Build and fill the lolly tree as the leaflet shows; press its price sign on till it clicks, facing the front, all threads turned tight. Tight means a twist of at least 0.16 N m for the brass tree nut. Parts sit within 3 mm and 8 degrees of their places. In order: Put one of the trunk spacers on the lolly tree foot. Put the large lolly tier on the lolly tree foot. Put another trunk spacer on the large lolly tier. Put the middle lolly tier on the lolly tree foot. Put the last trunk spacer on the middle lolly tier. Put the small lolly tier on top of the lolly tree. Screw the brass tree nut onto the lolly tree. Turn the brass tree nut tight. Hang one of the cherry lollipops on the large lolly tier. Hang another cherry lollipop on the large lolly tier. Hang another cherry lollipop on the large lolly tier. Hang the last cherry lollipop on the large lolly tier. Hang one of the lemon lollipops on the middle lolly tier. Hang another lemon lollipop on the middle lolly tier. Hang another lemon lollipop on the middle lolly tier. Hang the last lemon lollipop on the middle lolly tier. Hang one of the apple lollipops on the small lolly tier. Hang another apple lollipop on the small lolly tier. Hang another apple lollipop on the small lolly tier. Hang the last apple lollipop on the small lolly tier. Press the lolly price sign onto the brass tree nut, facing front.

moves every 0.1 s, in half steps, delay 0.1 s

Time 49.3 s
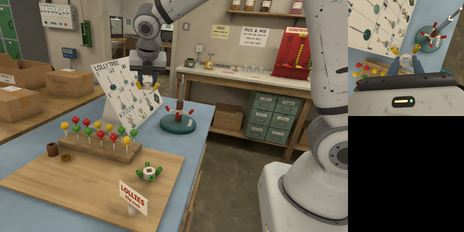C524 R486549424499588548600499505035e562457359

R578468564508530501500
R575468561508526501500
R567470554506518500500
R557472547504512500500
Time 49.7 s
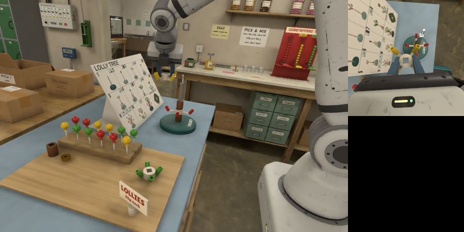C524 R499543435507585552599500487035e567456360

R545478539
R534484530
R522488521502500501500
R514492514
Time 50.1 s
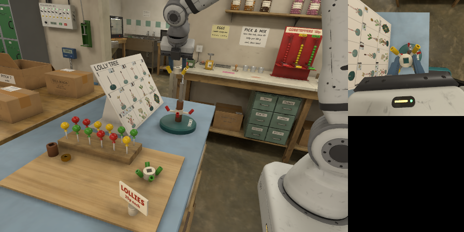C524 R509539443510584553598500482035e572455360

hold
hold
hold
hold
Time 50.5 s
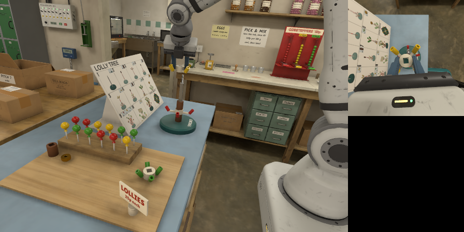C524 R511538445509584553598500482035e573454360

hold
R506502513
R513506527
R520512542
R520518544
R516524532
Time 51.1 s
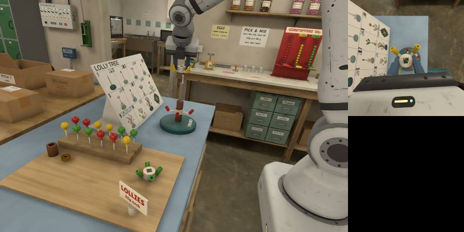C524 R514540451509584553598500482035e572455364

R508530514
R502538501500500500500
R499544497
R500542500
